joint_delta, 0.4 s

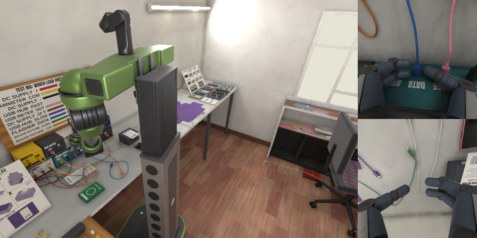R joints 53 -5 128 -30 -95 -139, 254 -541 963, 0 0 -100, 25 97 0, 28, tips 0 -23 129, 12 22 130, -12 22 130. L joints -37 30 62 -34 -96 -73, 564 -83 838, 6 -13 -99, 34 93 -10, 22, tips 0 20 129, 12 -19 130, -12 -19 130. Torso joints 663. Base. Camera -449 709 1757, 28 -82 -50, -94 -33 2

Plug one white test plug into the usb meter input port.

R501500501500500500501t500500500i500500500m500500500 L490455610495438469501i500500500m500501500 B500500500
